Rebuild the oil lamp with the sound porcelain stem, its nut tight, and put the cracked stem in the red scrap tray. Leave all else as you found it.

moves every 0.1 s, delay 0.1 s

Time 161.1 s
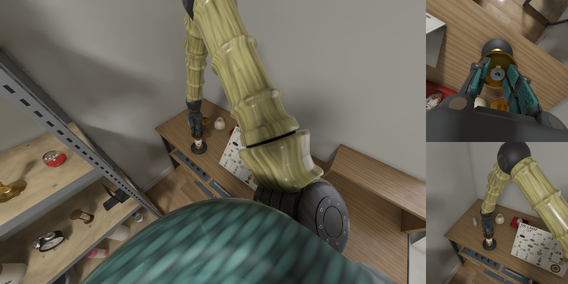C550 R474669418500600500404500528038e500504372 E461550

R500499499501444500500
R501499499500444500500
R500500499500445500500
R499500500500445500500
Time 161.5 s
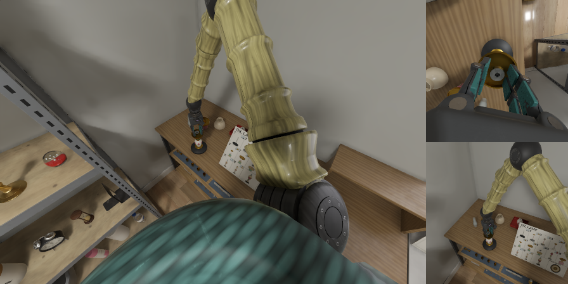C550 R474669418500600500416500446037e514505378 E461550

R499500500500444500500
R500499499500444500500
R500499499500445500500
R500500499500445500500
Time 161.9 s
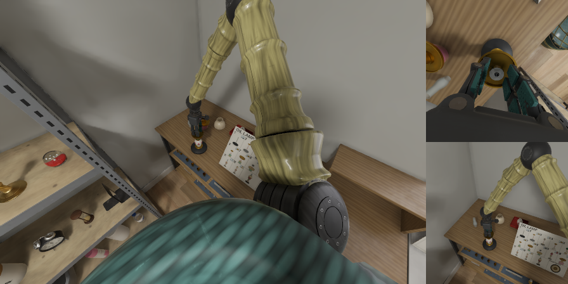C550 R474669418500600500484500401037e528510383 E461550

R500500500500445500500e536517511
R500500500500444500500
R500499500500444501500
R499499499500445501500
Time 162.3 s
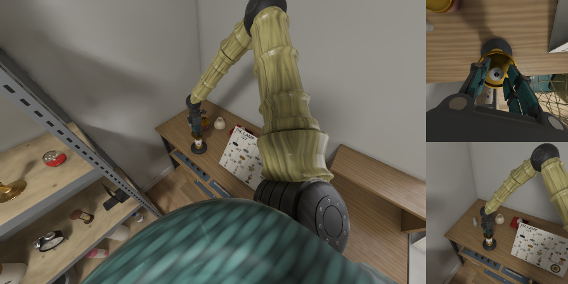C550 R474668419500600500563500423037e542517387 E461550

R499500499500445500500e527518507
R499500499501450500500
R499499500500461501480
R500499499500493500500
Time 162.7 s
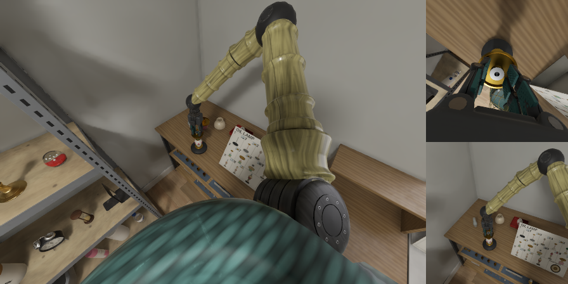C550 R473668418500600500599500484033e551524389 E461550

R500500499500526500500e492494498
R499500499500545500500
R500500499500553500500
R500500499500557500500e473482493
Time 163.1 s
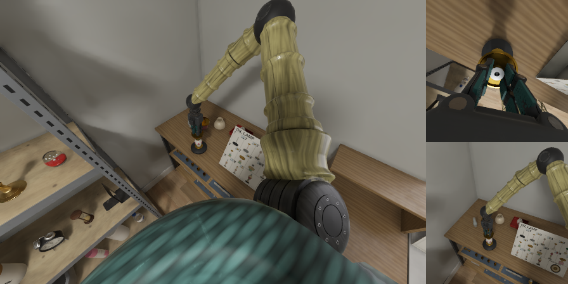C550 R473668419499600500575500434025e545519388 E461550

R500500499500557500490
R500501499499556499500
R500501499499556499500
R500501499500556499500
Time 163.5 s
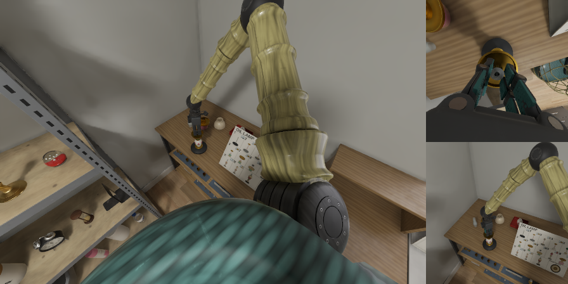C550 R474669419499600500500500400025e532511384 E461550

R500501499500556499500e466487489
R500501499499556499500
R500501499499555500500
R501501499499556500500
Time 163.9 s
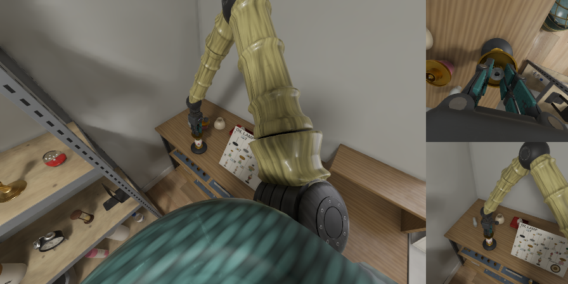C550 R474669419499600500425500434025e518506379 E461550

R500501499499556499500
R500501499499556499500
R500501499499556499500
R500501499499556500500
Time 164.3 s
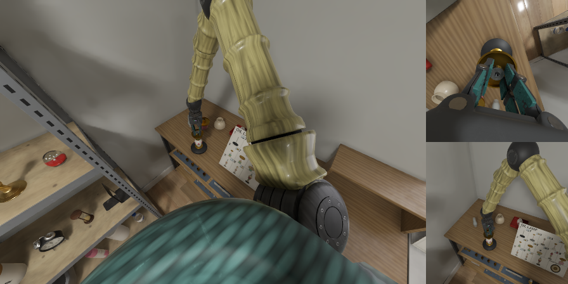C550 R474669419499600500401499512024e504504374 E461550

R500501499500556500500
R500501499500556499500
R500501499499556499500e471502488
R500501499499555500500
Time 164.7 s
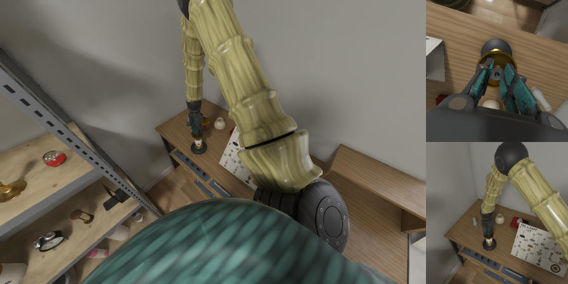C550 R474669419499600500444499583024e492503368 E461550

R500501499499555500500
R500501499499556499500
R500501499499555499500
R500501499499550499500
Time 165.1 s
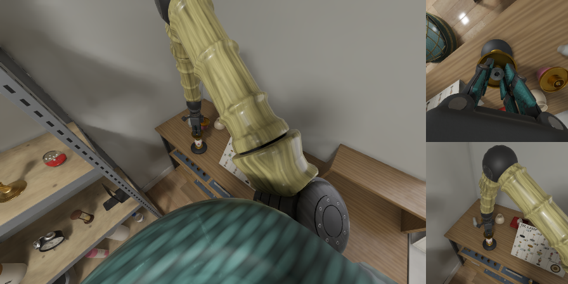C550 R474669419499600500532500595024e479505362 E461550

R500501499499541500500
R500501499500525500500
hold
hold
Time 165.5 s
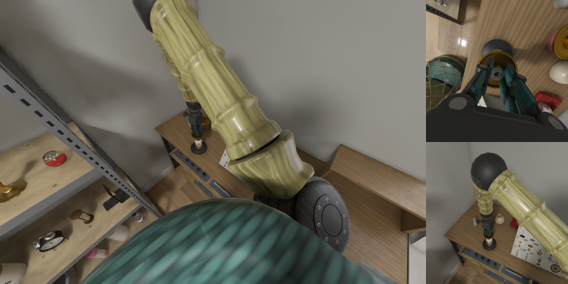C550 R474669419499600500560500580024e473507359 E461550

R500501499500481499513
R500501499500461499500
R500501500500450500500
R501500501500444500500e534493517
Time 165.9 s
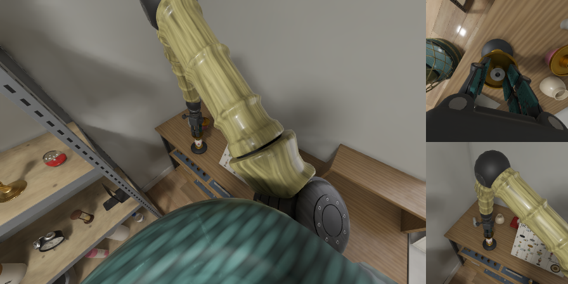C550 R474670418500600500506500600038e479506362 E461550

R500499500500441500500
R499499500500441500500
R500499499500442500500
R500499499500442500500
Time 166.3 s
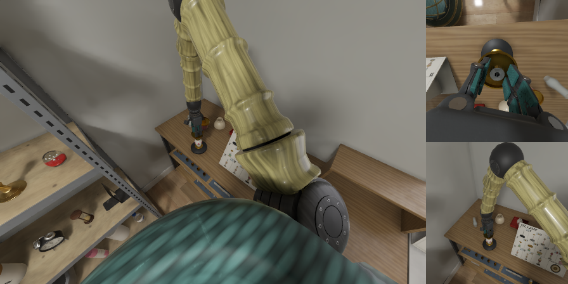C550 R474669418500600500433500575038e493504369 E461550

R500499500500442500500
R500499500501441500500e533501514
R500500500501441500500
R500500500500442500500
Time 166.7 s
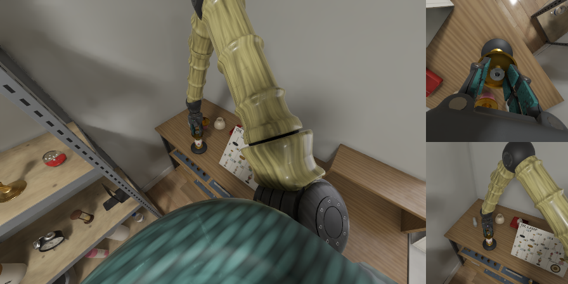C550 R474669419500600501400500495038e506504374 E461550

R500500499500441500500
R500499499500441500500
R500499499500442500500
R500500499500442500500
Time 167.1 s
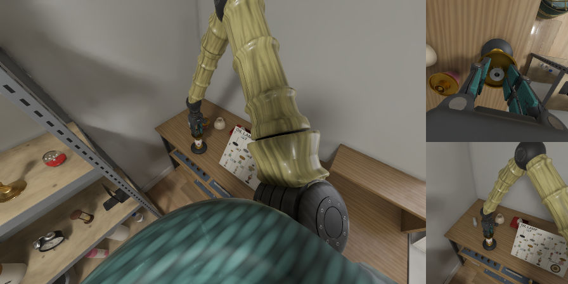C550 R474669418500600500441500420038e520507380 E461550

R500500499500441500500
R499500500500441500500e539517513
R499500500500442500500
R500500500500442500500
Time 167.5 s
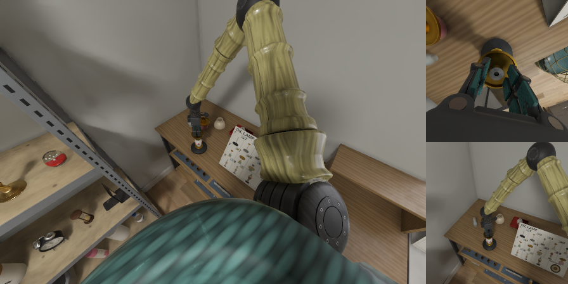C550 R474669418500600500525500403038e536514385 E461550

R499499500500443501500
R499499499500444501500e531519508
R500499499501445500500
R500500499501446500500
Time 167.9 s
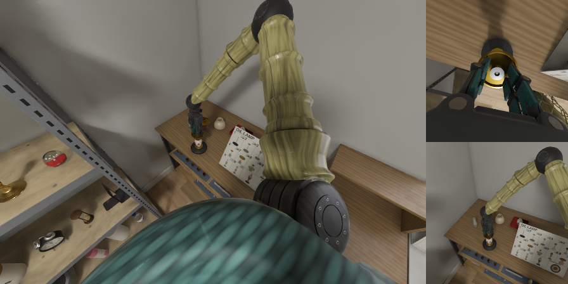C550 R474669418500600500589500455038e548521389 E461550

R499500499500449500500e521517505
R499500499500453500500
R500499500500468500500
hold
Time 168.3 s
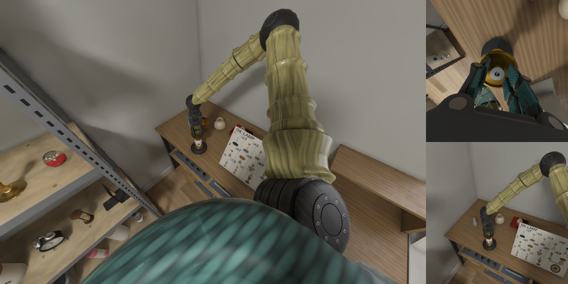C550 R473669418500600500598500519038e555527390 E461550

R499499499500498500500
hold
R500500499500500500480
R500500499500509500500
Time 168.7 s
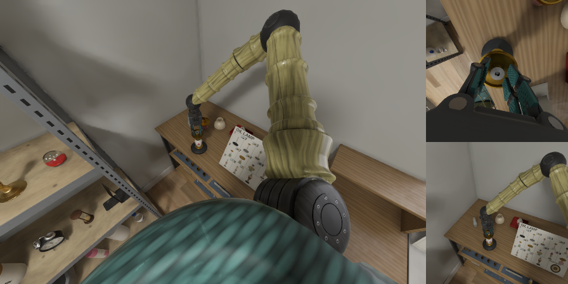C550 R474669418500600500598500521037e555527390 E461550

R500500499500521500500
R499499499500533500500e492493498
R500499499500543500500
R500499499500549500500
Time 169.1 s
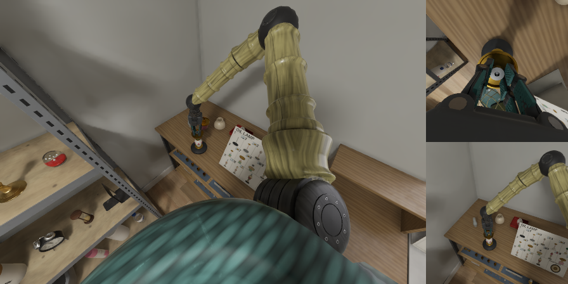C550 R473669418500600500597500476025e551524389 E461550

R500499499500550500490
R500499499500549500500e480486495
R500499499500548500500
R500500499499542500500
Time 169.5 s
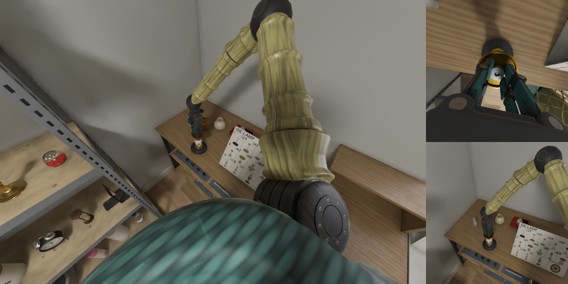C550 R474669419499600500555501417025e542517387 E461550

R500501499499534499500
R500502499500529499500
R500503499500528499500e483493496
R500504499500528500500
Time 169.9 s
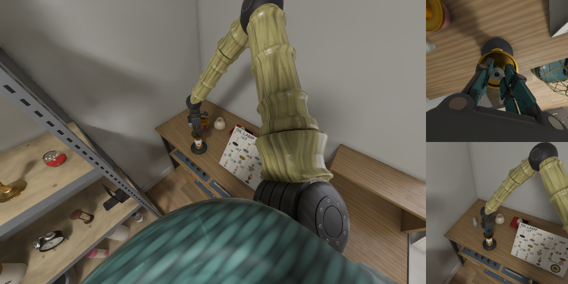C550 R474669419500600500511500401024e535513385 E461550

R500505499500527500500
R500506499499527500500
R500506499499527500500
R500506499499527499500
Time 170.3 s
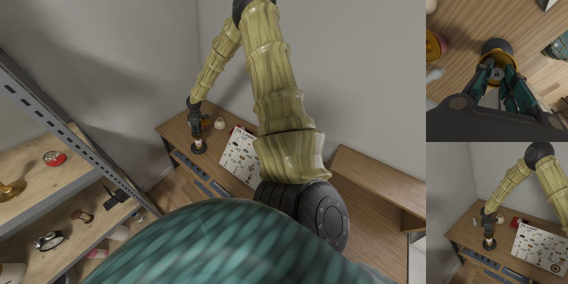C550 R474669419499600500470500405024e528510383 E461550

R500506499499527499500
R500506499500528500500
R500506499500528500500
R500505499499527500500
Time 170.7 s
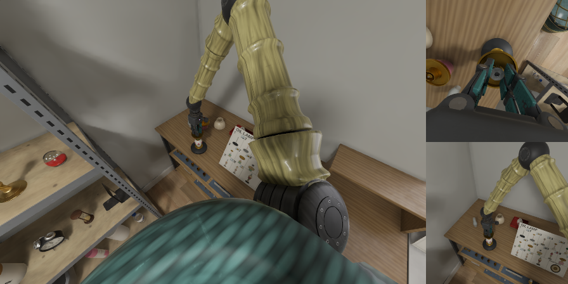C550 R474669419499600501430500429024e519507380 E461550

R500505499499527500500e485500497
R500505499499527499500e485500497
R500505499499527500500
R500505499500527500500
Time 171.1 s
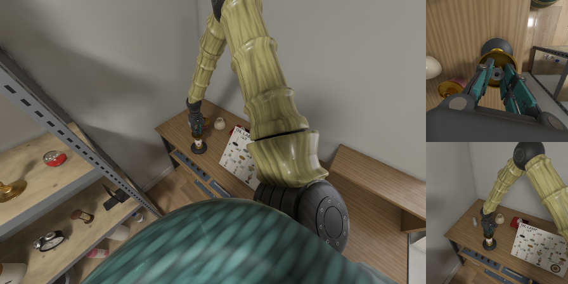C550 R474669419499600500409500458024e514506378 E461550

R501505499500527500500
R500505499499528500500
R500505499499528500500
R500505499499527499500
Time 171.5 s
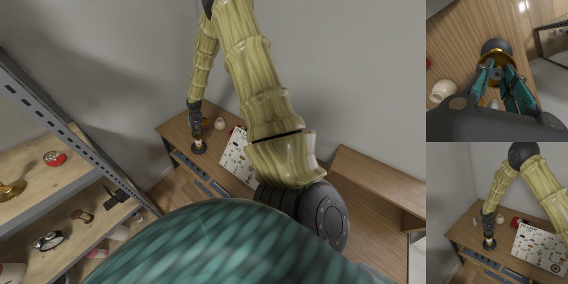C550 R474669419499600500400499503024e507505375 E461550

R500505499499527499500
R500505499500528500500
R500505499500528500500
R500505499499522500500
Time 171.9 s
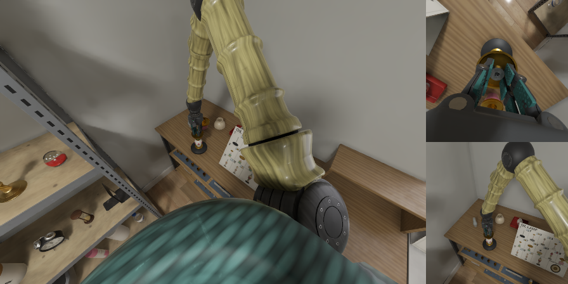C550 R474669419500600501408499538024e500504373 E461550

R500505500499515500500
R500505499500511500500
R500505499500510500500
R500505499500510500500
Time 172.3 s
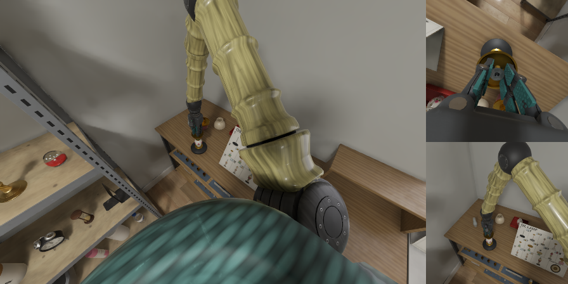C550 R474670419500600501416499555024e497504371 E461550

R500500500500498500500
hold
hold
hold
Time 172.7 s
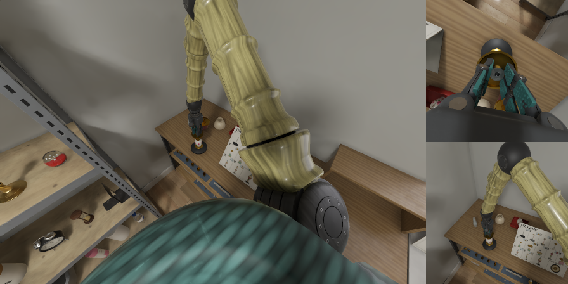C550 R474669419500600500416499554024e497504371 E461550

hold
R499500500500498500520
hold
hold
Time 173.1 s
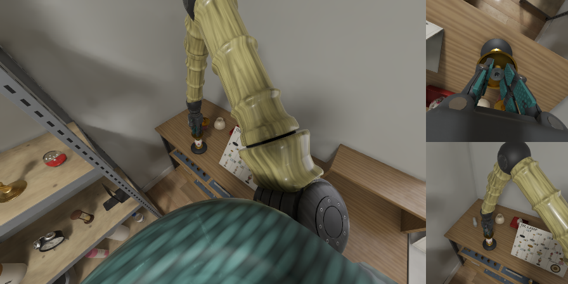C550 R474670419500600500415499553041e498504371 E461550

hold
hold
hold
R501489502500497500500
R501479507500494499500
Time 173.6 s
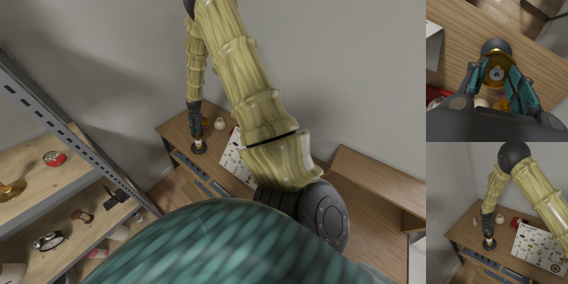C550 R474668419500600500414499551045e499503371 E461550

R502476518500490499500
R502480531500487500512
R503489544500486500500
R505501552500485500500
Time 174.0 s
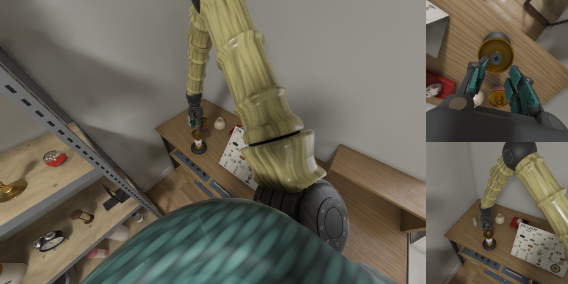C550 R475660429500600500408500538045e505502373 E461550

R506509554500484500500
R505514552500483500500
R505518550501483500500
R505521550501484500500
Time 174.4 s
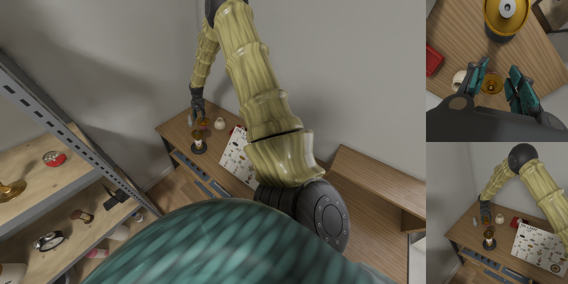C550 R477665455500600499401500511057e513518384 E461550

R504525548501484500500
R504528545501484500500
R503530537501486501500
R502530527501488501500
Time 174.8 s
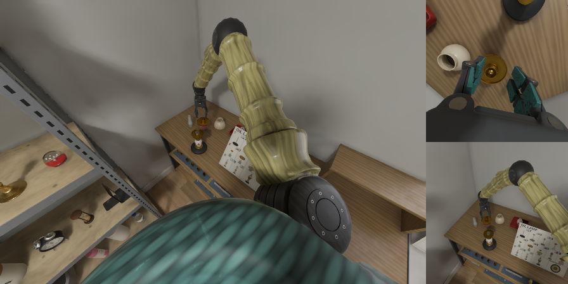C550 R478675472501600499400501490057e516540392 E461550

R501525514501492500500
R499517503
R498508498e503507502
Re504500500
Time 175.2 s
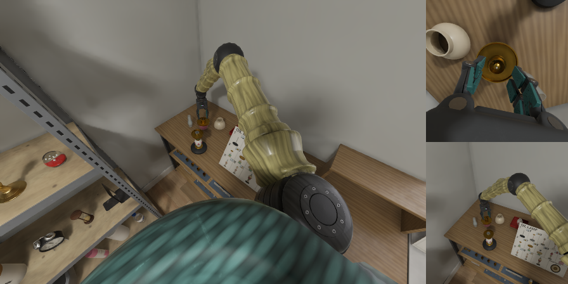C550 R479685478501600499402501481057e517550394 E461550

R500500499
hold
R499501500
R500505499
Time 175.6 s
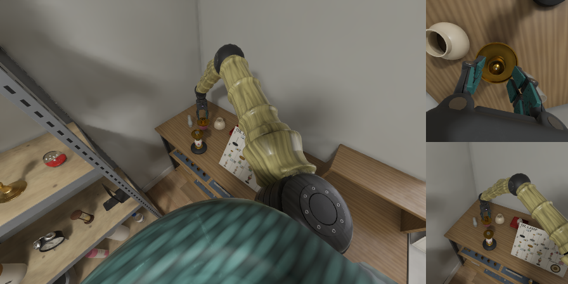C550 R479685478501600500402500481057e517550394 E461550

R501511499
R501514499
R500513500
R500509499
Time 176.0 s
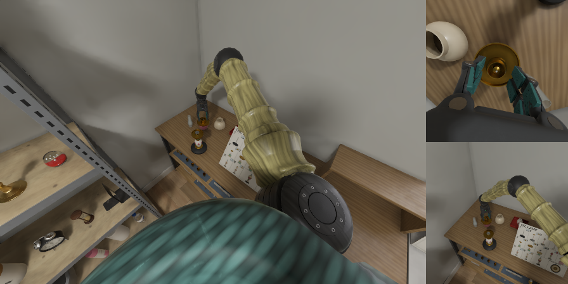C550 R479690478501600500402500481057e516554395 E461550

R500505499
R500502499501500501500
R500502499
R500501500
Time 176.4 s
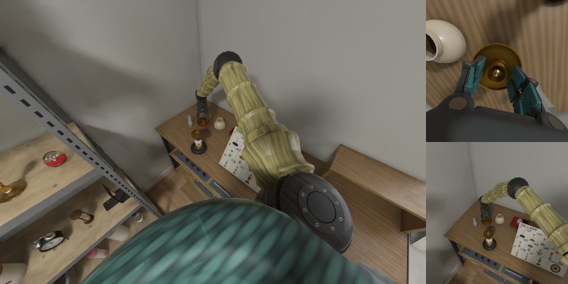C550 R479693478500600500402500481057e516556395 E461550

hold
hold
R500499499500501500475
hold
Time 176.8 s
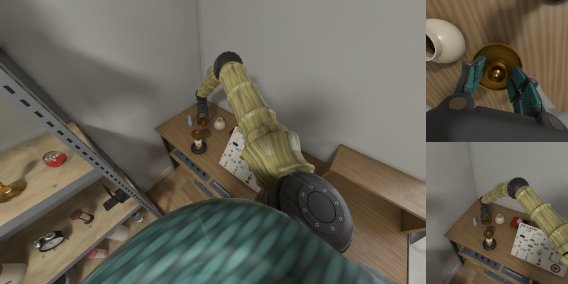C550 R479693478500600500402500481056e516556395 E461550

hold
hold
hold
hold
R499488499500500499490
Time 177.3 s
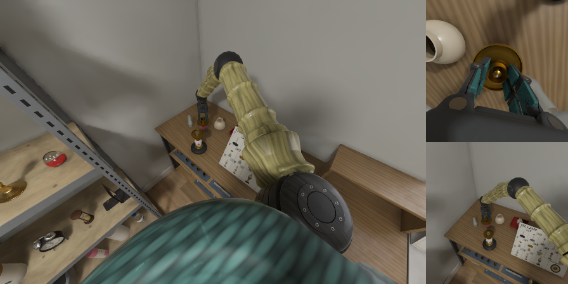C550 R479693478500600500402500482038e516556395 E461550

R499475499
R498459496
R499448490
R498444484
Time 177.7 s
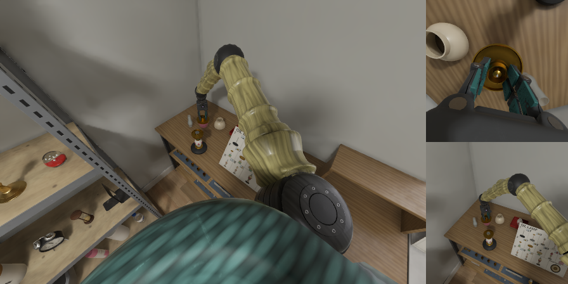C550 R479681476500600500402500482038e518542392 E461550

R497446478
R496451471
R495455465e509449482
R495459459e509451480
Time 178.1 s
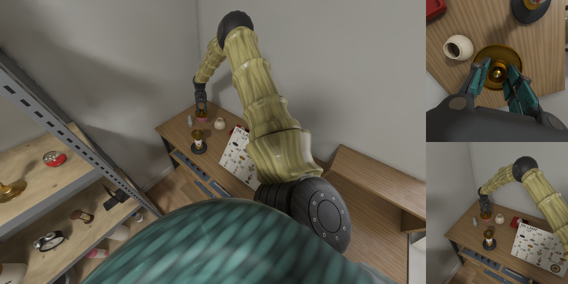C550 R478660466500600501402500482038e521519386 E461550

R496464456e505453477
R495469452499499500500e501456476
R494475449e499459475
R494480447
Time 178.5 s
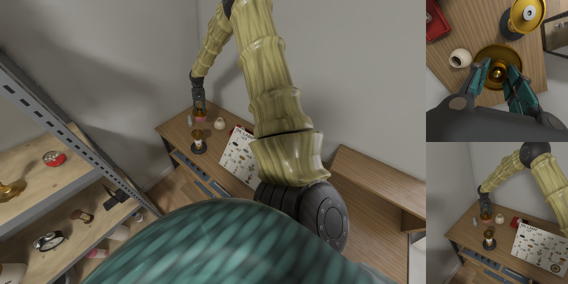C550 R477646447500600501402500481038e522499375 E461550

R494486446
R494494447
R495502452
R497510468
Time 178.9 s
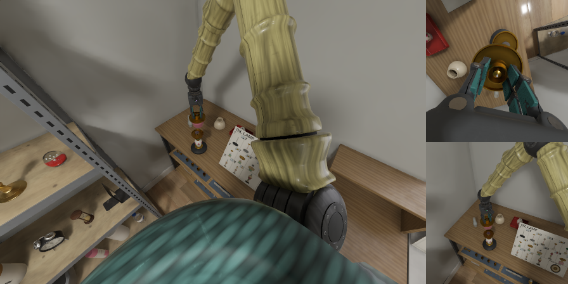C550 R475642425500600501402500481038e518488366 E461550

R498515485
R499514495
R500510499
hold
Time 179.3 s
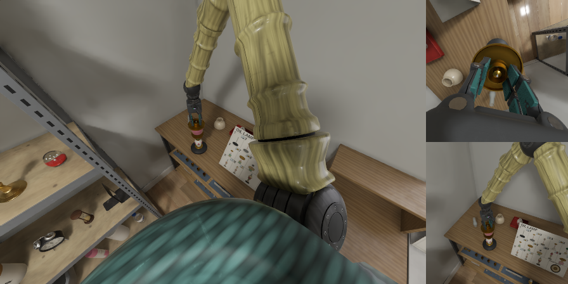C550 R474648419500600500402500481038e515490367 E461550

hold
hold
R500499499
hold
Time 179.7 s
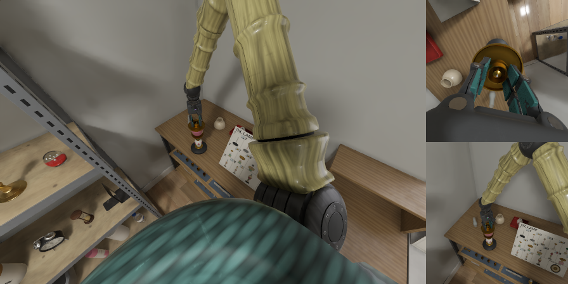C550 R474648419500600500402500481038e515490367 E461550

hold
hold
R499498499
R498500499500501500500
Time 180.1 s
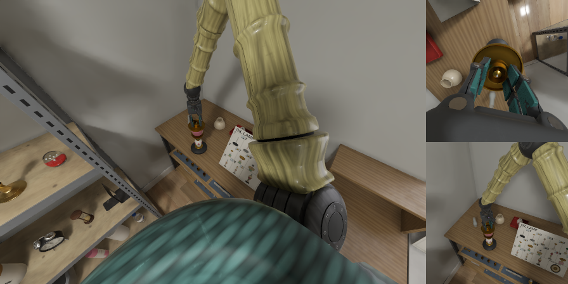C550 R474649419500600500402500481038e515490367 E461550

R499503499
R500504499
R500504499
R500504499
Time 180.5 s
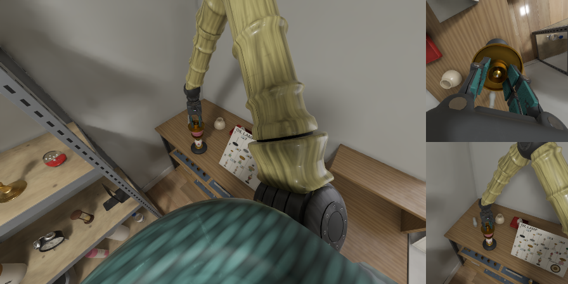C550 R474651419500600500402500482038e514491368 E461550

R500504499
R500504500
R500504500
R500503499
